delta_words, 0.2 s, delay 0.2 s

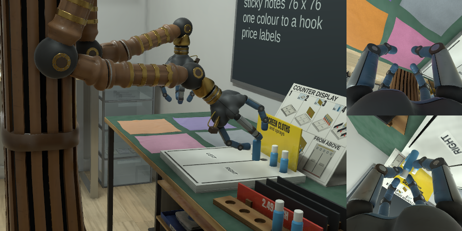R 278 387 1459, 76 64 12, -15 0 99, 17, tips 0 -19 178, 45 0 179, 0 17 182, -32 0 179. L 40 370 1925, 0 100 0, 100 0 9, 60, tips 0 40 179, 40 0 179, 0 -40 179, -40 0 179. Base. Camera 548, 1 23 97, 100 -4 0

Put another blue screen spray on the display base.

R right 8 down 3 away 72 tipaway 0 close 14t500503498i500500500m500495497r500500500 L right 0 open 1i500500500m500500500r500500500 B500500500
